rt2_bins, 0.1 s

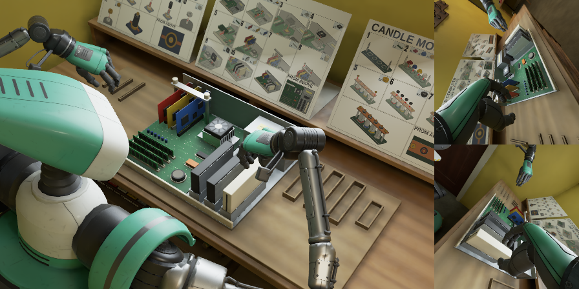R 448 -176 172, 20 10 -97, 9 99 12, 32, tips 15 23 124, 24 70 125, 6 71 125, -10 41 60, -22 40 54. L 428 308 204, 36 9 -93, -36 93 -5, 30, tips 14 -24 124, 24 -69 125, 7 -70 125, -10 -40 66, -21 -39 60. Base. Camera -281 -623 1026, 58 45 -68, 61 -79 0

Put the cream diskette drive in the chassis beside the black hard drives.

0 126 113 133 128 128 118 167 128 128 128 128 128 128 128 128 128 128 127 130 128 128 130 128 128 128 128 128 128 175 128 128 128 128 128 128 128 128 128 128 128 128 128 128 128 128 128 128
